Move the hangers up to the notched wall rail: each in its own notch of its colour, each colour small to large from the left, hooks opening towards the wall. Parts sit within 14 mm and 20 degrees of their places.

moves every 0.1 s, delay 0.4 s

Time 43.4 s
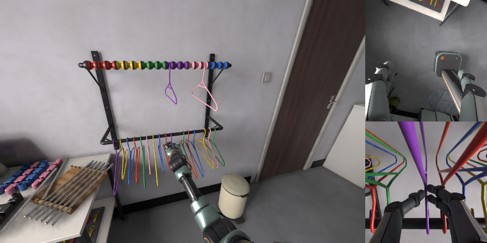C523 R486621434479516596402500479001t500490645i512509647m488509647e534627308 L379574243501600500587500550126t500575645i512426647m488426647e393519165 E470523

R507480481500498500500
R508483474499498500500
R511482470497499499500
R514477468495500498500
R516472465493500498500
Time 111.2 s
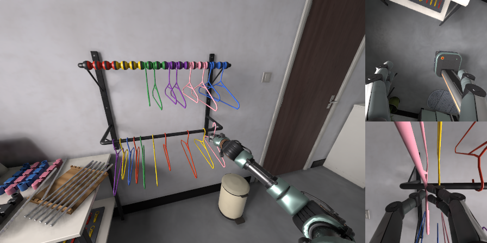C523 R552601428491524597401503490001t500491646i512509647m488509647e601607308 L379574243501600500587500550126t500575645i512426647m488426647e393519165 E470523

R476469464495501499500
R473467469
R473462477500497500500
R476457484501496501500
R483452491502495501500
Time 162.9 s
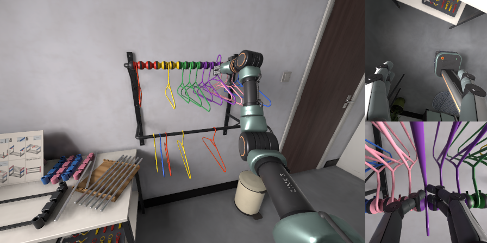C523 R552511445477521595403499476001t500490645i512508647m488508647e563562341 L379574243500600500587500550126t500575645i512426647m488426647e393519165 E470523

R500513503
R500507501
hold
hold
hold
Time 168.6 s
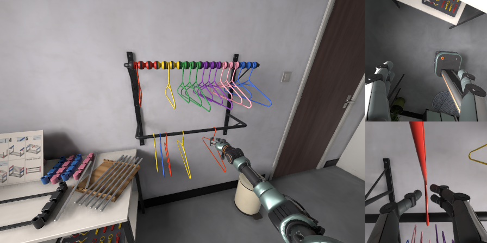C523 R559620448480517597402500480016t500483646i512516647m488516646e587613313 L379574243501600500587500550126t500575645i512426647m488426647e393519165 E470523

R497500511t500505500i500494500m500495500
Rt500504500i500495500m500495500
Rt500504500i500495500m500495500
Rt500505500i500494500m500495500
Rt500501500i500499500m500499500
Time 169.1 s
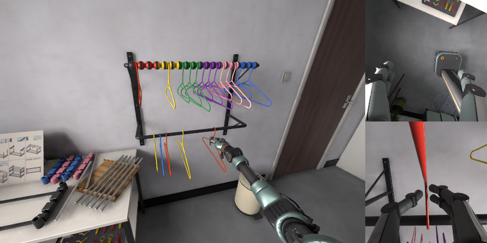C523 R559621451480517597402500480010t500486645i512512647m488514646e583613316 L379574243500600500587500550126t500575645i512426647m488426647e393519165 E470523

Rt500503498i500497498m500498498
R500497499t500506497i500495497m500496498
R501491497
R501484494500499501500m500495498
R502479490500499502500
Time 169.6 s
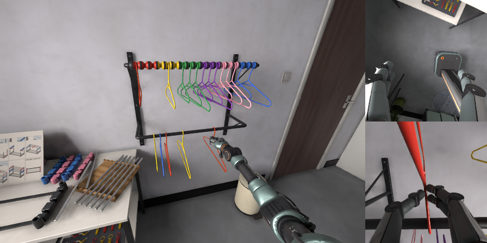C523 R559621452480517597402500480003t500489646i512508648m488510647e582613317 L379574243500600500587500550126t500575645i512426647m488426647e393519165 E470523

R502477486500499502500
R504480480500498502500
R504483474499498502500
R497483469497501500500
R488480466496503499500
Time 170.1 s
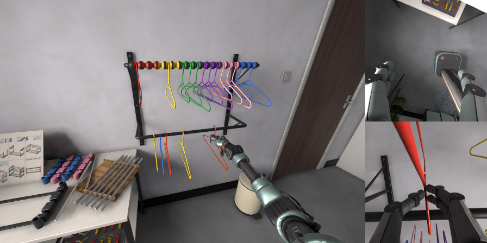C523 R559615450479517596402499479001t500490645i512507647m488509646e586612316 L379574243501600500587500550126t500575645i512426647m488426647e393519165 E470523

R478477464495504500500
R470476462494504500500
R468475461494504499500
R468474461495503499500
R469474460495502500500
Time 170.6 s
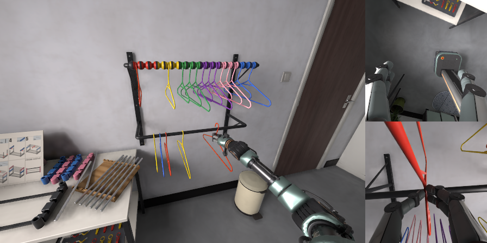C523 R557606436480520596402497480001t500490645i512507647m488509646e602605309 L378574243500600500587500550126t500575645i512426647m488426647e393519165 E470523

R470474460495502500500
R471473460496501500500
R472472461496501499500
R473471462
R472470464498500500500
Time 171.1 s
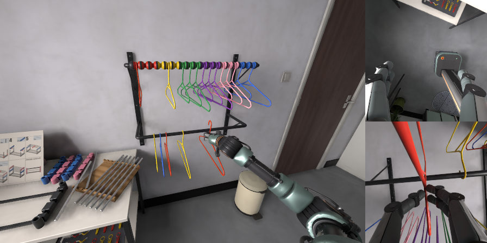C523 R541593416486530594401496487001t500490645i512507647m488509646e603603309 L378574243501600500587500550126t500575645i512426647m488426647e393519165 E470523

R471468467
R470466471t500506497m500497499
R469466476501499500500
R468465480502499501500
R467465487503499501500
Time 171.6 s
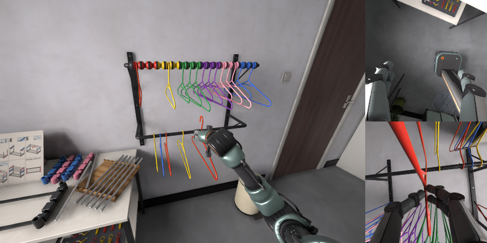C523 R525578395488536593401496488001t500490645i512507647m488509646e579616316 L379574243500600500587500550126t500575645i512426647m488426647e393519165 E470523

R464463493504498501500
R463463500504497501500
R463464506504497501500
R465463512504498501500
R468462518503498501500
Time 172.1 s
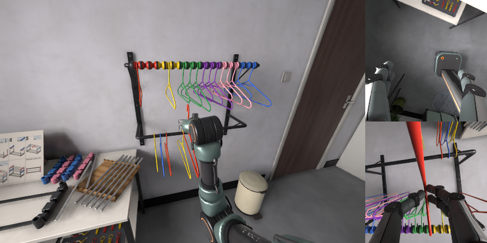C523 R508559383485534593401495486001t500490645i512507647m488509646e527617317 L379574243500600500587500550126t500575645i512426647m488426647e393519165 E470523

R472461523503498501500
R475462527504498501500
R478461530504498501500
R481462532504498501500
R482464535504498502500
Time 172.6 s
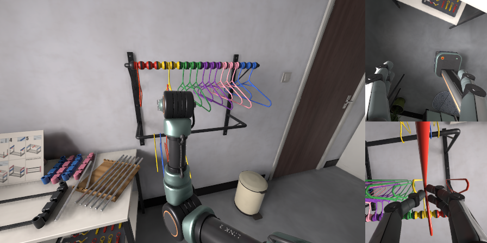C523 R487539388481528594402495481001t500490645i512508647m488509646e503599315 L379574243501600500587500550126t500575645i512426647m488426647e393519165 E470523

R485469538504498502500
R489475536504498501500
R492482531
R497490520502499501500
hold
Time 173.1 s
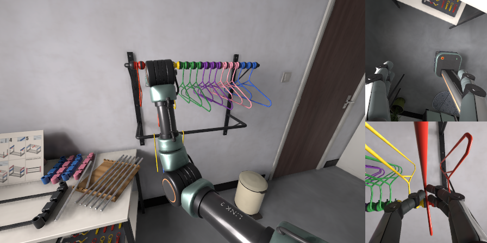C523 R474518405478521595402495478001t500490645i512507647m488509646e503579324 L379574243501600500587500550126t500575645i512426647m488426647e393519165 E470523

R503499501
hold
hold
hold
Rt500505498m500495498
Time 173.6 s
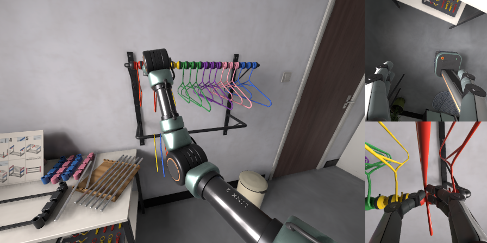C523 R469510418476517595403495476001t500490645i512507647m488509646e506567328 L379574243501600500587500550126t500575645i512426647m488426647e393519165 E470523

R504500500
hold
R503499500
hold
hold
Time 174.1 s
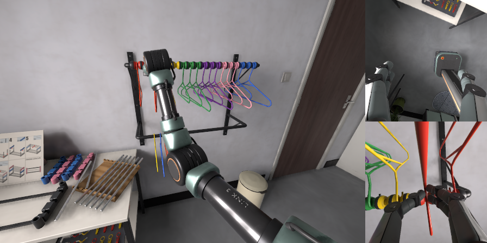C523 R469510418476517595403495476001t500490645i512507647m488509646e507567328 L379574243501600500587500550126t500575645i512426647m488426647e393519165 E470523

R499500513498499500500
R497501526497499501500
R497503525498499501500
R498507516498499501500
R499512510499499500500
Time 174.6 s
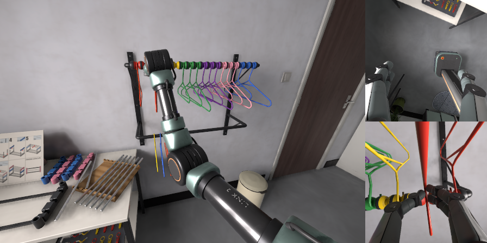C523 R469510419475517595403495476001t500490645i512507647m488509646e507568328 L379574243501600500587500550126t500575645i512426647m488426647e393519165 E470523

R500516506500499500500
R500517504
R501514503
R501507501
R501501500
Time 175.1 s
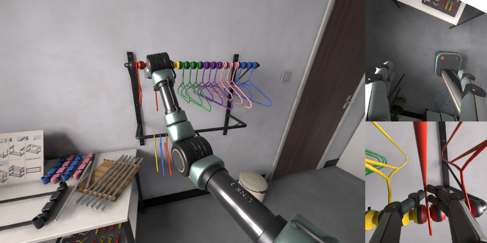C523 R468515430474521594404494475001t500490645i512507647m488509646e510562330 L379574243501600500587500550126t500575645i512426647m488426647e393519165 E470523

hold
hold
Rt500504499i500496499m500496499
R502499499t500501500i500499500m500499500
Rt500499500i500501500m500501500
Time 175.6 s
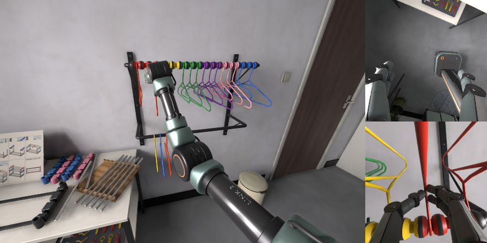C523 R467520431473521594404493474001t500490645i512508647m488509646e510567330 L379574243501600500587500550126t500575645i512426647m488426647e393519165 E470523

Rt500498500i500502500m500502500
Rt500497500i500503500m500503500
Rt500496500i500504500m500505500
Rt500496500i500507500
R502499499t500497500
Rt500498500m500502500
hold
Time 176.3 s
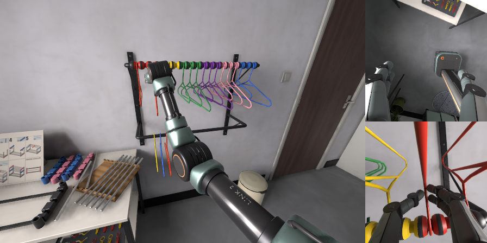C523 R467520431473521594404493474006t500487645i512510647m488511647e510567330 L379574243501600500587500550126t500575645i512426647m488426647e393519165 E470523

hold
hold
R504497492
R506496484
R508494475
R511493469
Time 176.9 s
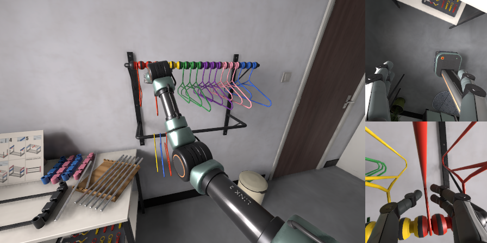C523 R467520431473521594404493474016t500483645i512516647m488516647e510567330 L379574243501600500587500550126t500575645i512426647m488426647e393519165 E470523

R514496466
R517502465
R521510463500499499500
R525517461
R527523460
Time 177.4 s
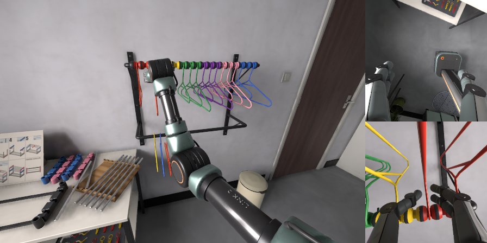C523 R470518421473520594404493474016t500483645i512516647m488516647e509572329 L379574243501600500587500550126t500575645i512426647m488426647e393519165 E470523

R528528462500499500500
R526533467
R524539471500499499500
R518545480
R512549490500500499500
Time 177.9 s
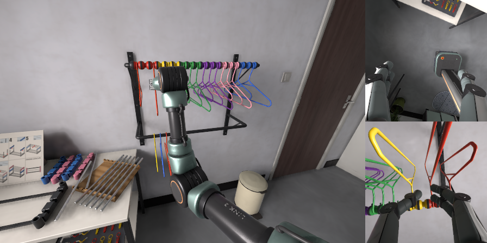C523 R481524400472520594404494473016t500483645i512516647m488516647e508588324 L379574243501600500587500550126t500575645i512426647m488426647e393519165 E470523

R505551501500500499500
R499551509500499499500
R493549515
R489547519
R486545521501500499500
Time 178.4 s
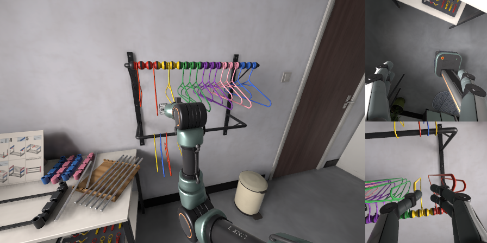C523 R491547387471520594404496471016t500483645i512516647m488516647e515612315 L379574243501600500587500550126t500575645i512426647m488426647e393519165 E470523

R484544522
R483543523
R482543523500501500500
R480542523501501500500
R479541522
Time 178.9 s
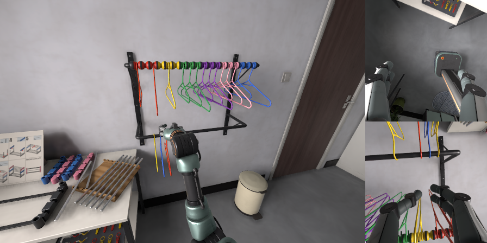C523 R486574396470520593405497470016t500483645i512516647m488516647e524628302 L379574243501600500587500550126t500575645i512426647m488426647e393519165 E470523

R479540522501501499500
R478540522501502499500
R477537522501502500500
R478535523501502500500
R482528523501503500500
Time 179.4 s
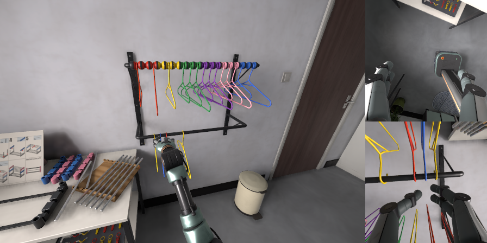C523 R475598409471519594404498471016t500483645i512516647m488516647e524631296 L379574243501600500587500550126t500575645i512426647m488426647e393519165 E470523

R487519521501502500500
R494508512
hold
hold
hold
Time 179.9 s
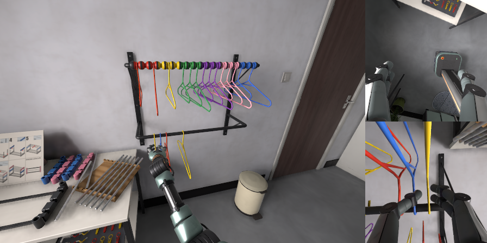C523 R463618422476517596403500476016t500483645i512516647m488516647e518626300 L379574243501600500587500550126t500575645i512426647m488426647e393519165 E470523

R500500508500501500500t500504500i500495500m500496500
R499502515t500505500i500494500m500495500
R499501512500501500500t500505500i500494499m500495500
R501500504t500505500i500493499m500495500
Rt500505500i500494500m500495500
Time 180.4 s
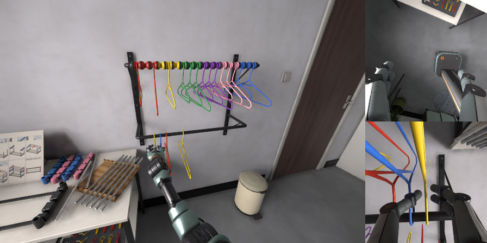C523 R461620425477517596403500476016t500483645i512516647m488516647e517623303 L379574243501600500587500550126t500575645i512426647m488426647e393519165 E470523

Rt500503500i500495500m500495500
Rt500502499i500499499m500498499
Rt500505498i500497498m500497498
Rt500507496i500495497m500496497
Rt500507497m500496498
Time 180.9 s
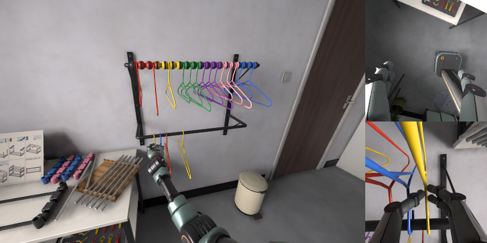C523 R461621430478517596403500478003t500489646i512509647m488510647e517620307 L379574243501600500587500550126t500575645i512426647m488426647e393519165 E470523

R501498499m500495498
R500498499
hold
hold
hold
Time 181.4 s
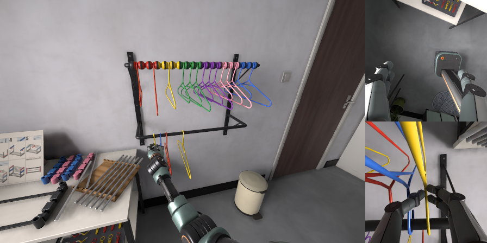C523 R461621430478517596403500478001t500490645i512508647m488509646e517620307 L379574243501600500587500550126t500575645i512426647m488426647e393519165 E470523

R502491499
R502484497499500501500
R502479492498500501500
R503477487498500501500
R505479480
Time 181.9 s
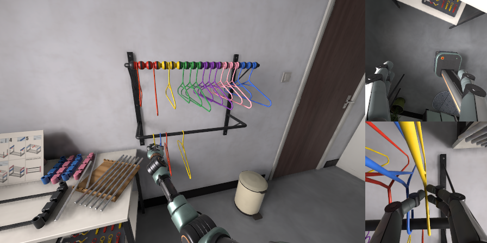C523 R460621429478517596403500478001t500490645i512508647m488509646e516620307 L379574243501600500587500550126t500575645i512426647m488426647e393519165 E470523

R507484475498500501500
R511481471496498501500
R515477470494495500500
R519472467492492499500
R523467464492492499500
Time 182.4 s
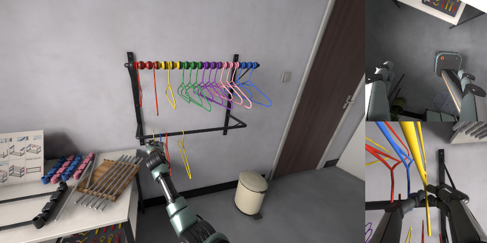C523 R461610422478519596403498477001t500490645i512508647m488509646e516622304 L379574243501600500587500550126t500575645i512426647m488426647e393519165 E470523

R525466465493493499500
R526465467494495499500
R527464470496498500500
R529461474497500500500
R528456479499501500500
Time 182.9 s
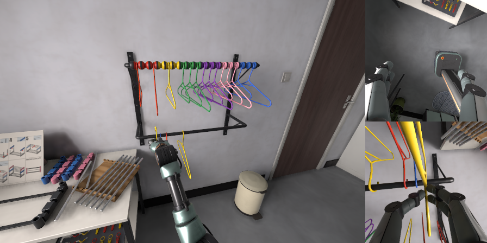C523 R470596404467531589406495467001t500490645i512508647m488509646e518627297 L379574243501600500587500550126t500575645i512426647m488426647e393519165 E470523

R526453484501502501500
R521451488501503501500
R516448491502503501500
R509446495503504500500
R504447501503504500500
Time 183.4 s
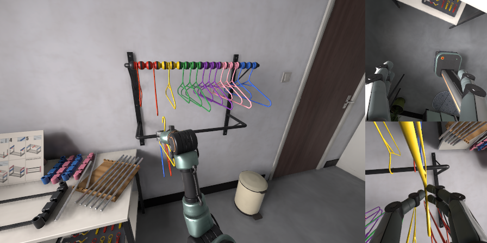C523 R484575389464536586407494464001t500490645i512508647m488509646e521625304 L379574243501600500587500550126t500575645i512426647m488426647e393519165 E470523

R499447508503504501500
R496449515503504501500
R493452523504504500500
R492455530504504500500
R492459534504504501500
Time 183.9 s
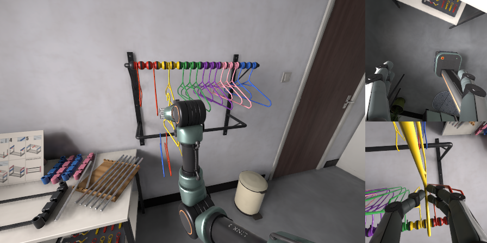C523 R489547387470531590405495470001t500490645i512508647m488509646e515608318 L379574243501600500587500550126t500575645i512426647m488426647e393519165 E470523

R492461536504503501500
R492466538504502500500
R491470539504501500500
R491478535503500501500m500496499
R493485528503500501500
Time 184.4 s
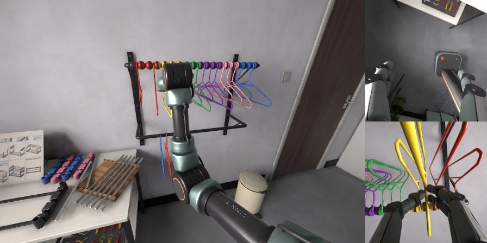C523 R484522403476526594403496477001t500490645i512508647m488509646e510585327 L379574243501600500587500550126t500575645i512426647m488426647e393519165 E470523

R497492515
hold
hold
hold
R502500500
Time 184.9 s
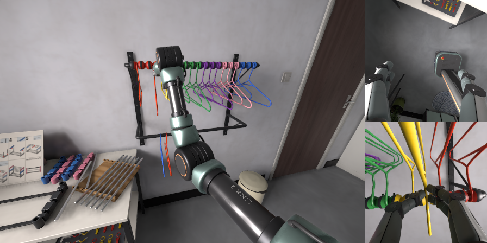C523 R479510421478521595402497478001t500490645i512508647m488509647e512567331 L379574243501600500587500550126t500575645i512426647m488426647e393519165 E470523

hold
R502500500
R502500500
hold
hold
R498501512
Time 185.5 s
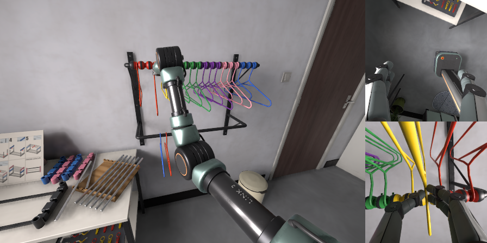C523 R479510421478520595402497478001t500490645i512508647m488509647e512566331 L379574243501600500587500550126t500575645i512426647m488426647e393519165 E470523

R495503523500500501500
R495505523
R497507517
R499512510
R500516506
R501517504
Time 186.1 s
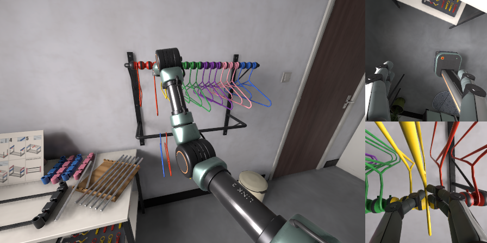C523 R478511427478521595402496478001t500490645i512508647m488509647e513564332 L379574243501600500587500550126t500575645i512426647m488426647e393519165 E470523

R501513503
R501507502
R501501500
hold
hold
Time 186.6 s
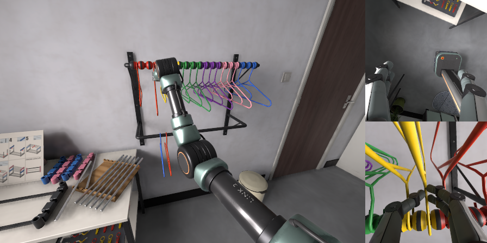C523 R477518433478520595403496478001t500490645i512508647m488509647e514567332 L379574243501600500587500550126t500575645i512426647m488426647e393519165 E470523

hold
hold
Rt500503499i500497499m500498499
R502500499t500499500i500499500m500499500
Rt500499500i500502500m500502500
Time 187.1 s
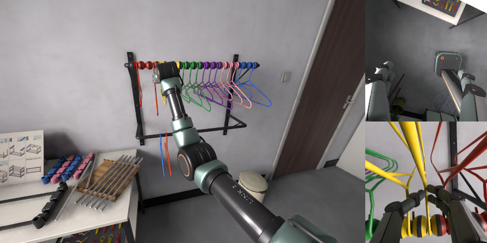C523 R476520433478520595403496478001t500490645i512508647m488509647e514568332 L379574243501600500587500550126t500575645i512426647m488426647e393519165 E470523

Rt500497500i500503500m500503500
Rt500497500i500504500m500504500
Rt500494500i500506500m500506500
Rt500496500
hold
Ri500502500
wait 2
